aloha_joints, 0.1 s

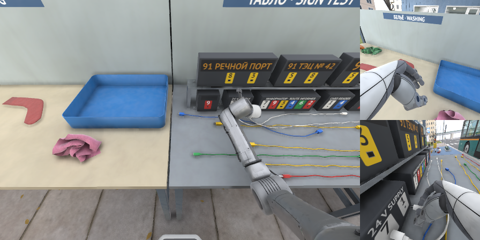R joints 29 13 -10 79 -27 -83 120, 753 -372 861, 64 0 -77, -4 -100 -3, 0, tips 18 43 122, 21 65 123, 7 49 67, -11 46 60. L joints 40 131 -85 116 48 12 111, 453 642 1105, 41 -49 -77, -77 -64 0, 28, tips 15 -29 134, 25 -72 136, 6 -72 135, -11 -73 131. Torso joints 735. Base. Head 0 46. Camera 135 2 1435, 69 0 -72, 0 -100 0
[0.696, 2.282, -1.476, 2.016, 0.838, 0.213, 1.933, 0.27, 0.015, -0.029, 0.134, 0.025, -0.072, 0.136, 0.006, -0.072, 0.135, -0.011, -0.073, 0.131, 0.511, 0.228, -0.177, 1.387, -0.471, -1.447, 2.090, 0.00, 0.018, 0.043, 0.122, 0.021, 0.065, 0.123, 0.007, 0.049, 0.067, -0.011, 0.046, 0.060, 0.735, 0.000, 0.000, 0.000, -0.001, 0.801]

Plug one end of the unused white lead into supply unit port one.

[0.695, 2.283, -1.477, 2.016, 0.838, 0.214, 1.933, 0.27, 0.015, -0.028, 0.134, 0.025, -0.073, 0.136, 0.006, -0.073, 0.135, -0.011, -0.073, 0.131, 0.525, 0.225, -0.180, 1.348, -0.474, -1.427, 2.104, 0.01, 0.021, 0.065, 0.111, 0.022, 0.045, 0.112, 0.007, 0.048, 0.068, -0.011, 0.046, 0.060, 0.735, 0.000, 0.000, 0.000, -0.001, 0.801]
